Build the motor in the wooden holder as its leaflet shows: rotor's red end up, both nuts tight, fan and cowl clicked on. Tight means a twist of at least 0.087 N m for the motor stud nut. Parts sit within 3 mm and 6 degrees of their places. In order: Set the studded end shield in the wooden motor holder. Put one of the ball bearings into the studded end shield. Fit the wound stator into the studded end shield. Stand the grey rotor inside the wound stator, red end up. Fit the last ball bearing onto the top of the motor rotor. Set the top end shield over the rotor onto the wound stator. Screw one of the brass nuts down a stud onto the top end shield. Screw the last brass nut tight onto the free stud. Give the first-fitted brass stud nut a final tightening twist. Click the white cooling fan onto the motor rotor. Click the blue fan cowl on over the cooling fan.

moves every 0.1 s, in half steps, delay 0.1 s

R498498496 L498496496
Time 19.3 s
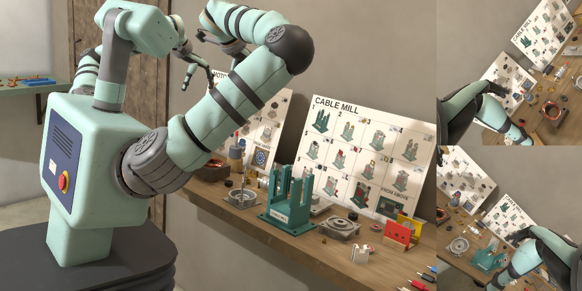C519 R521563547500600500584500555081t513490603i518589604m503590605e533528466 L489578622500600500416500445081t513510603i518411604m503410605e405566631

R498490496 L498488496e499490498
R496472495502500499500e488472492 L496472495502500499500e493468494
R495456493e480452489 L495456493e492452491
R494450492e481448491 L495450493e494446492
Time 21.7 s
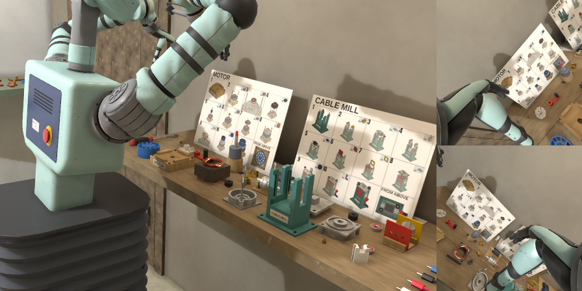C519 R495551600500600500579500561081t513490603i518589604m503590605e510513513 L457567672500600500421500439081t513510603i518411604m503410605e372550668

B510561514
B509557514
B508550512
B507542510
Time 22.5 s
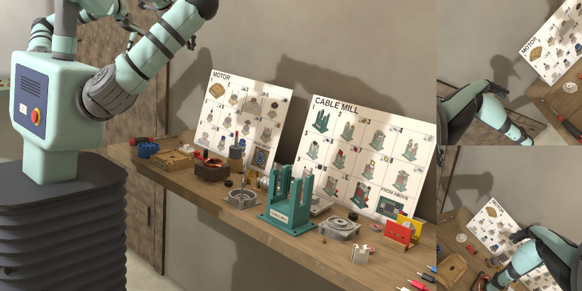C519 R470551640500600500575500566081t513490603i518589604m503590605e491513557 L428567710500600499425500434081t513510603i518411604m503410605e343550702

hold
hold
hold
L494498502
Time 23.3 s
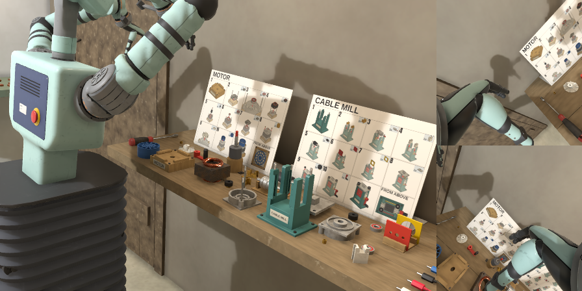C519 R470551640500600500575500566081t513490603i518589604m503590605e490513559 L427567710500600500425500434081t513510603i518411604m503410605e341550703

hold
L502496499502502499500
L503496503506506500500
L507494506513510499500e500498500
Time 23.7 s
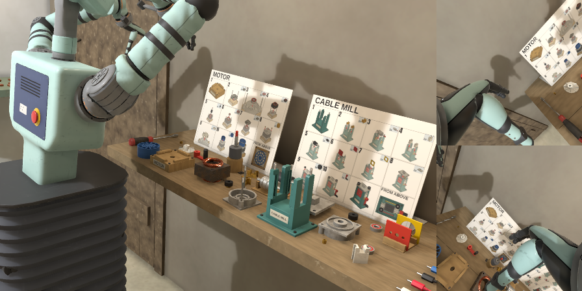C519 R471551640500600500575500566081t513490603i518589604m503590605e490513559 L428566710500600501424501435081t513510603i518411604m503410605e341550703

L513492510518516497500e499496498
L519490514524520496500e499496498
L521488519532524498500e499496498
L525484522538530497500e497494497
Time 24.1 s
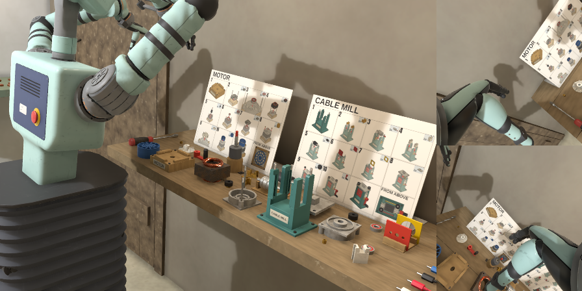C519 R471551640500600500575500566081t513490603i518589604m503590605e490513559 L432565714503599516417512446081t513510603i518411604m503410605e341549703

L528478525547536498500e497494497
L531472526556540500500e497494497
L532468525566544502500e496492495
L533460523578546504500e496494495
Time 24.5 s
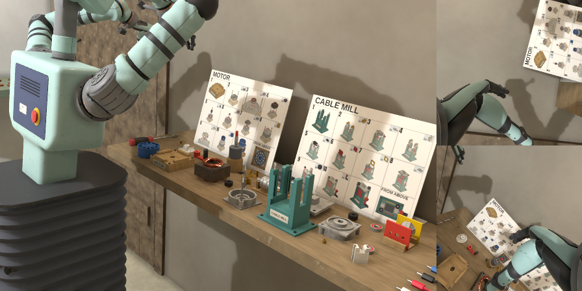C519 R471551640500600500575500566081t513490603i518589604m503590605e490512559 L438560721513586550406526479081t513510603i518411604m503410605e340548702

L536452518587550507500e494496496
L539446510600554510500e496494495
L542440495612556513500e496492495
L543436473623556513500e494494496
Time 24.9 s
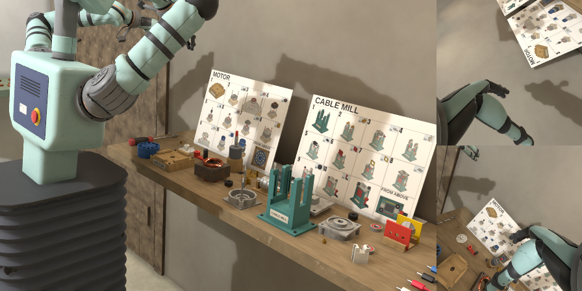C519 R471551640500600500575500566081t513490603i518589604m503590605e490513559 L448548726536538585407515533081t513510603i518411604m503410605e339546701

L544440449630558510500e498494496
L542452426629560508500e504494498
L537470408623558509500e507494501
L530492396617558509500
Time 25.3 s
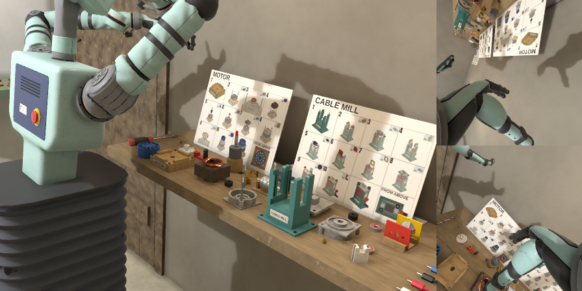C519 R471551640500600500575500566081t513490603i518589604m503590605e490513559 L458535713571465561430460559081t513510603i518411604m503410605e338544700

L522518393611560512500
L512544399605560518500e519492503
L502570412603558524500e520490502
L491594432601556529500e519490503
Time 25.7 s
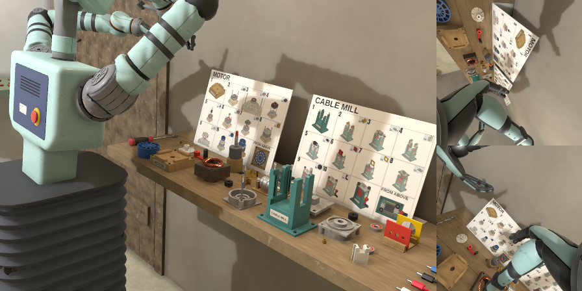C519 R471551640500600500575500566081t513490603i518589604m503590605e490513559 L462542689587452486458414529081t513510603i518411604m503410605e341542700

L476606454597554535500
L466612482593548541500
L456610508588544543500
L450602532585538547500
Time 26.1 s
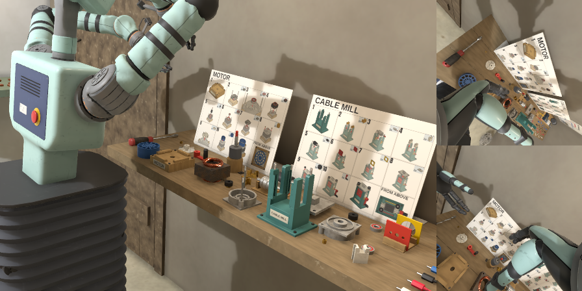C519 R471551640500600500575500566081t513490603i518589604m503590605e490513559 L456568681576505435483406472081t513510603i518411604m503410605e344540700

L446588551579532549500
L443570565575526549500e520490500
L442552574568520547500
L444534578563514545500
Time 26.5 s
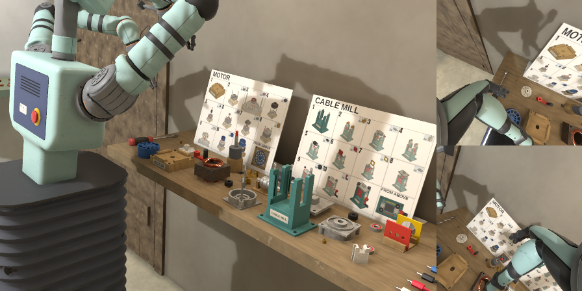C519 R471551640500600500575500566081t513490603i518589604m503590605e490513559 L443588694548565441499433425081t513510603i518411604m503410605e347537700

L448518576557510541500
L453506570551506539500e517490499
L457494562545502535500e515494500
L462488555538500529500e513492499
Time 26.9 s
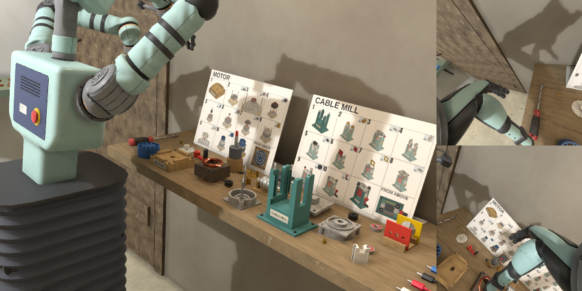C519 R471551640500600500575500566081t513490603i518589604m503590605e490513559 L431593712520594472508470405081t513510603i518411604m503410605e349535699

L469486546533500523500e512492497
L475482534527498519500e512492497
L480484526521496515500e511496500
L488486518515498511500
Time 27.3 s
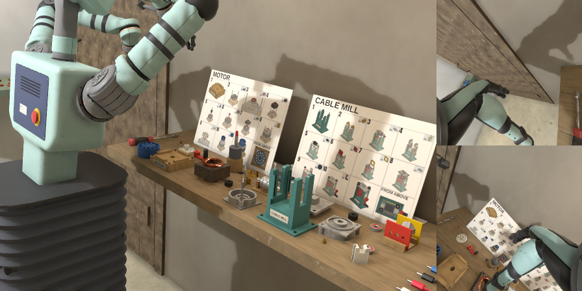C519 R471551640500600500575500566081t513490603i518589604m503590605e490513559 L423591723504600494512493401081t513510603i518411604m503410605e350533698

L492492508509500507500
L496494502
hold
hold
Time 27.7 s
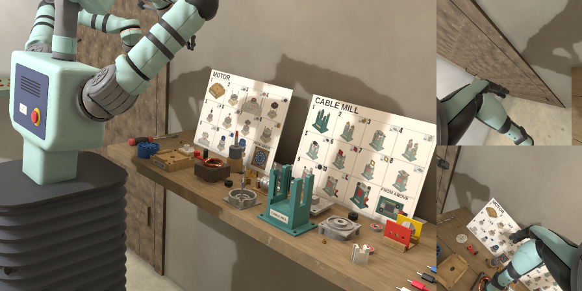C519 R471551640500600500575500566081t513490603i518589604m503590605e490513559 L422590726500600500513500401081t513510603i518411604m503410605e351533698

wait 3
L500494494
hold
hold
L498496496
hold
R500498496t500502501i500498501m500497500
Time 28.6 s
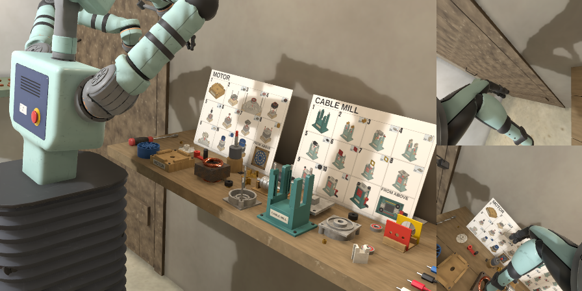C519 R471551640500600500575500566081t513490603i518589604m503590605e490513559 L422589725500600500513500401081t513510603i518411604m503410605e351532698

R507502491500502500500t500508501i500492501m500492500
R516508482498506501500t500511501i500489501m500488500
R531524470499512503500t500512500i500488500m500488500
R545542457499516503500t500512500i500489500m500488500
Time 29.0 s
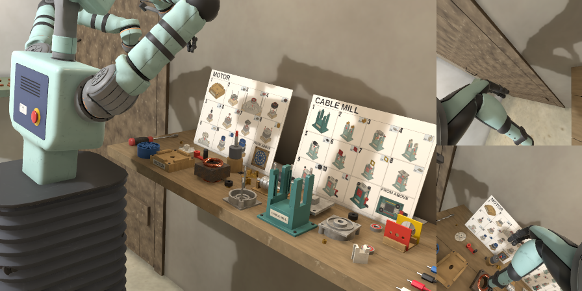C519 R473553638499600499577501564069t513498605i518579606m503580605e491513557 L422589725500600500513500401081t513510603i518411604m503410605e351532698

R554556447497518503500t500512500i500489500m500488500
R558564443495520504500t500514500i500488500m500488500
R559566445496522506500t500513500i500489500m500488500
R557566445498522505500t500511500i500488500m500488500
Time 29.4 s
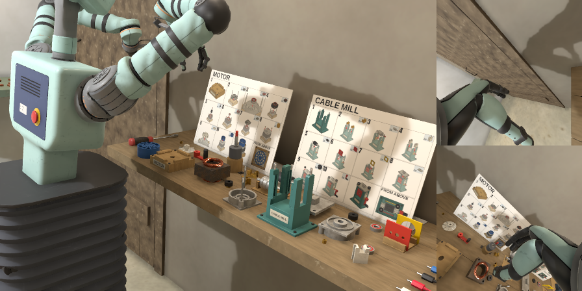C519 R485566627496600498585505552040t513513605i518566606m503566605e497519548 L422589725500600500513500401081t513510603i518411604m503410605e351532698

R557568445497522503500t500509500i500494500m500495500
R557568445497520503500t500503500i500494500m500495500
R555568446497520503500t500503500m500497500
R555570446497520503500t501506498i500494498m500496499
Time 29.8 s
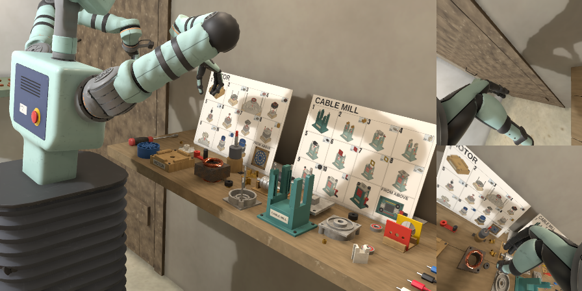C519 R498582615492600498592508538022t513522605i518556606m503557605e503528537 L422589725500600500513500401081t513510603i518411604m503410605e351532698

R555570446498520505500t500501500i500499500m500498500
R555570446498522505500t500506498i500496499m500498499
R556570448497520503500t501512497i500492498m500496499
R554572449499520503500t500499500i500501500m500501500
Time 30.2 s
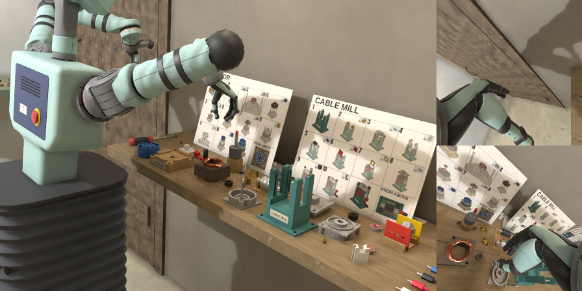C519 R510598603487599498597513522014t513527604i518552605m504554605e506537527 L422589725500600500513500401081t513510603i518411604m503410605e351532698

R553572450499520503500i500504501m500501501
R553572450499520503500t499492502m500502501
R554572449500520504500
R553572450500520504500
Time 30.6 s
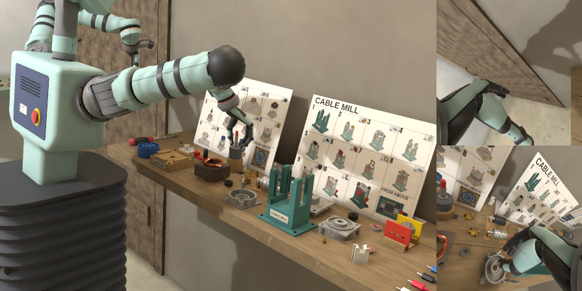C519 R522615592484599499598516507017t513525604i518554605m503554605e507545520 L422589725500600500513500401081t513510603i518411604m503410605e351532698

R551574450499518503500
R549576451501518502500
R543572458501516502500e507522501
R535564466501514502500e508516509
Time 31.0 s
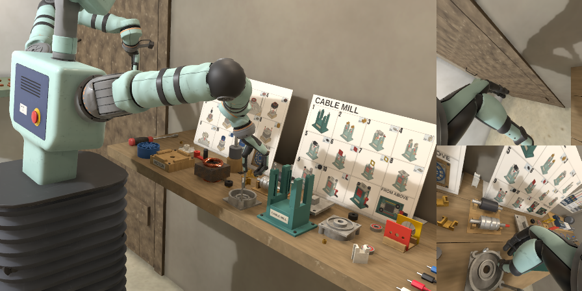C519 R533633581480598501598520493018t513524604i518554605m503554605e507551516 L422589725500600500513500401081t513510603i518411604m503410605e351532698

R521546478501508502500e508516508
R509528490500504500500
R502512495
hold
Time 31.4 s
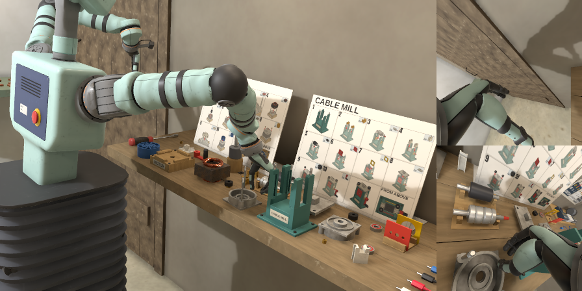C519 R538642577479598502597521488018t513524604i518554605m503554605e509555517 L422589725500600500513500401081t513510603i518411604m503410605e351533698

hold
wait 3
R498494501
hold
hold
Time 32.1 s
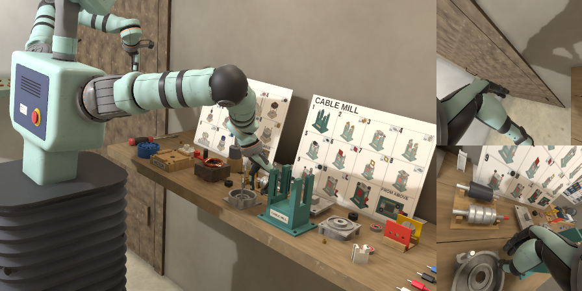C519 R538642577479598502597521488018t513524604i518554605m503554605e509555517 L422589725500600500513500401081t513510603i518411604m503410605e351533698

R497496499
hold
R497498499
R496504502
R495508504
R496508502
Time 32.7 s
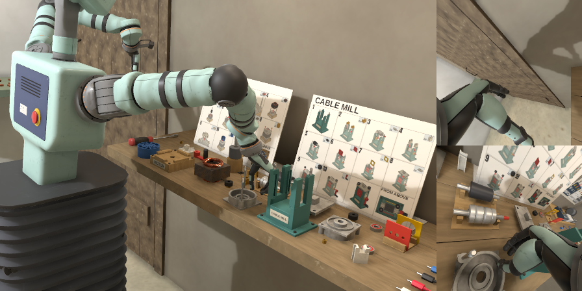C519 R538642578479598502597521488018t513524604i518554605m503554605e509555517 L422589725500600500513500401081t513510603i518411604m503410605e351533698

R497510499
R497514499503500501500
R497520499
R499518498
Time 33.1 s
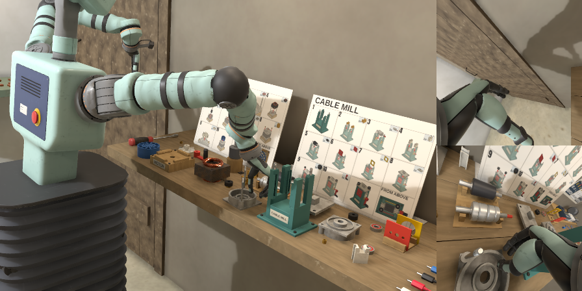C519 R537646578479598503597521488018t513524604i518554605m503554605e510556518 L422589725500600500513500401081t513510603i518411604m503410605e351533698

R500510500
R497502499
hold
hold
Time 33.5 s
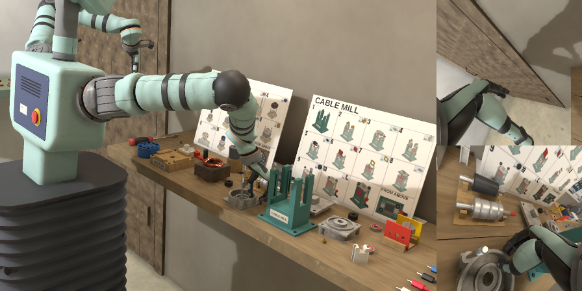C519 R537649578479598503597521488018t513524604i518554605m503554605e510558519 L422589725500600500513500401081t513510603i518411604m503410605e351533698

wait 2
Rt500502500i500497500m500497500
Rt500504500i500495500m500495500
Ri500495500m500495500
Rt500504500i500495500m500495500
Rt500504500i500495500m500495500
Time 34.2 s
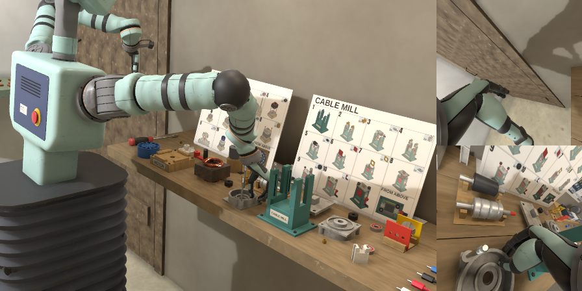C519 R537649578479598503597521488011t513527604i518550605m504550605e510558519 L422589725500600500513500401081t513510603i518411604m503410605e351533698

Ri500495500m500495500
Rt500504500i500494500m500494500
Rt500504500i500496500
Rt501513495i499490495m500496497
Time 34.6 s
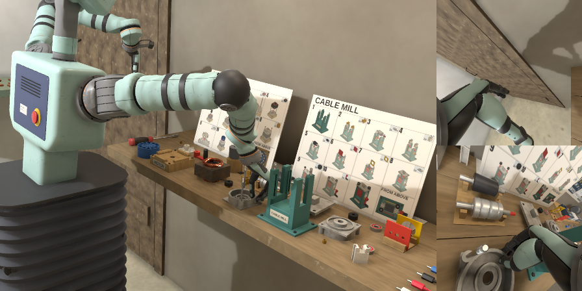C519 R537649578479598503597521488002t513530604i518546606m503545606e510558519 L422589725500600500513500401081t513510603i518411604m503410605e351533698

Rt503526487i498482490m501492494
Rt505536477i498476484m501488491
Rt505534478i498477485m501489493
Rt505534478i497476486m500488493
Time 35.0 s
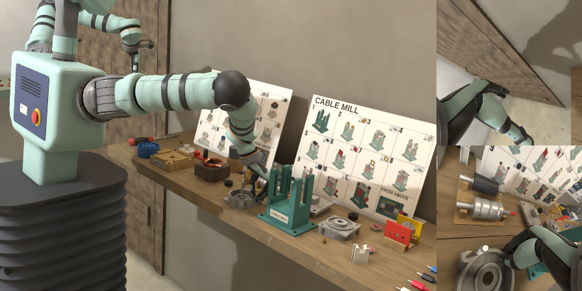C519 R537649578479598503597521488000t513533604i518543605m504543604e510558519 L422589725500600500513500401081t513510603i518411604m503410605e351533698

R497490499
R497482499i498476486
R498470501
R498462501
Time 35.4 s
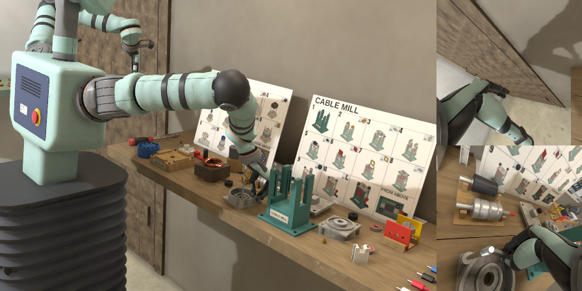C519 R537648578479598503597521488000t513533604i518543605m504544605e510557518 L422589725500600500513500401081t513510603i518411604m503410605e351533698

R500466500
R497476499
R497486499
hold
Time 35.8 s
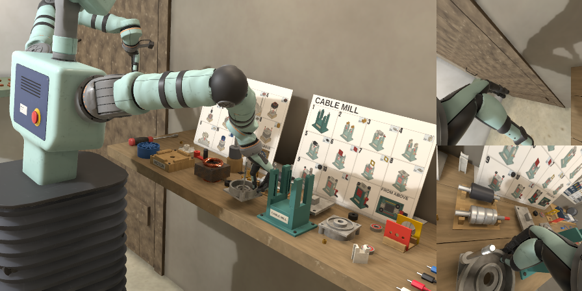C519 R537642578479598503597521488000t513533604i518543605m505544605e509555516 L422589725500600500513500401081t513510603i518411604m503410605e351533698

hold
hold
R494482502500502500500
R490468507500506500500
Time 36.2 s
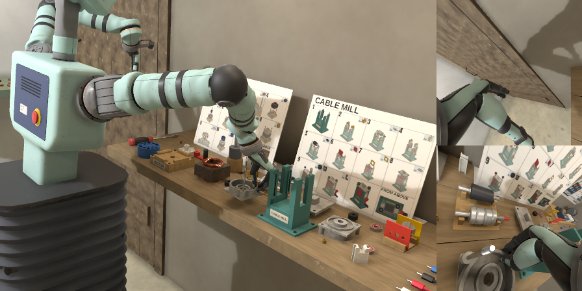C519 R537641578479598503597521488000t513533604i518543605m505544605e508555516 L422589725500600500513500401081t513510603i518411604m503410605e351533698

R474456520500516500500
R456450534498526501500
R445456545498532501500
R439466550498536501500
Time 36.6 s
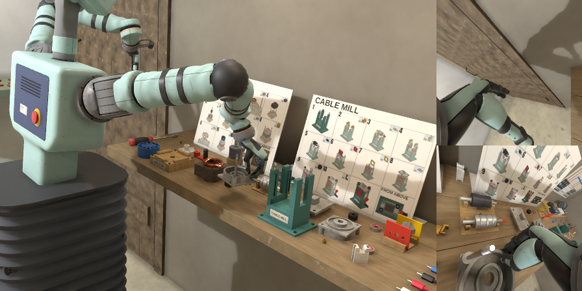C519 R531632584480598506594521474000t513533604i518543605m505544605e509552519 L422589725500600500513500401081t513510603i518411604m503410605e351533698

R437472551498538501500
R435476551499538498500e515488581
R435482551499538498500e512490584
R436486549498538501500e508500586
